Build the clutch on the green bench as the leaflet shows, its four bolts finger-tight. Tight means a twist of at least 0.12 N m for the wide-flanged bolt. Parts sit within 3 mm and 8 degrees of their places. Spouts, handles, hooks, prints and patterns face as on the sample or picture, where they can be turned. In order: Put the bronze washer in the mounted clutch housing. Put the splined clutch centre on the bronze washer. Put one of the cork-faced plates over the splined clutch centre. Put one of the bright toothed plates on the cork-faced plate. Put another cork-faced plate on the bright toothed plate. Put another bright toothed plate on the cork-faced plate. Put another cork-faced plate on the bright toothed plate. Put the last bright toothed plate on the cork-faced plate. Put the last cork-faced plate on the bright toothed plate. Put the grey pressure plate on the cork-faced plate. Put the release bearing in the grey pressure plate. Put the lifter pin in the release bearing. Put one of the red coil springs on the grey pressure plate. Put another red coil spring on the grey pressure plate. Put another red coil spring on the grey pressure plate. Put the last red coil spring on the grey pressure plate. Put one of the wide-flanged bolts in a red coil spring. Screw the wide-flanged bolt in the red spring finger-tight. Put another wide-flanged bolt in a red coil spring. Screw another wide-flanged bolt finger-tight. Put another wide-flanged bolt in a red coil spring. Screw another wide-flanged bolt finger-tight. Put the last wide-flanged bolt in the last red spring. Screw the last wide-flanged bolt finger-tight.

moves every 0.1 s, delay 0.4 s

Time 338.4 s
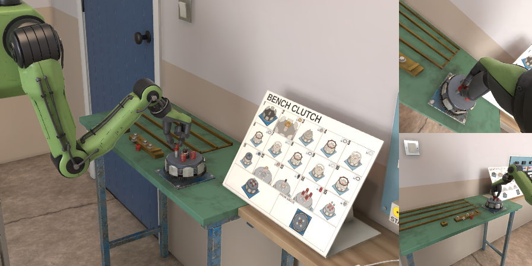C524 R485687658502600499581499558004t515534624i516560626m506545563r490542556e411678614

R500505500
R500503500
hold
hold
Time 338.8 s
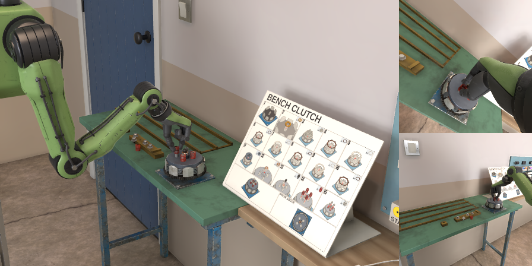C524 R485690658502600499581499558004t515534624i516560626m506545563r490542556e410679613

Rt502510497r500501499
Rt501505499i500495499
Rt500499500i500501500r500499500
Rt500498500i500502500r500499501
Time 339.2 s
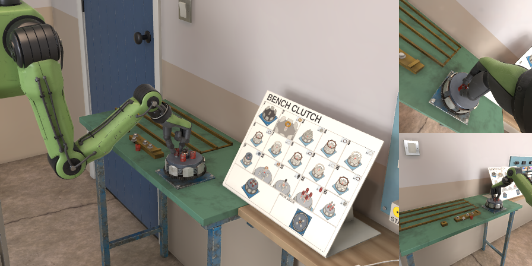C524 R485691658502600499581499558004t515534624i516560626m506545563r490542556e410679613

Rt500497500i500503500
Rt500497500i500503500
Rm500500501r500500501
Rt500498500m500499505r500499505
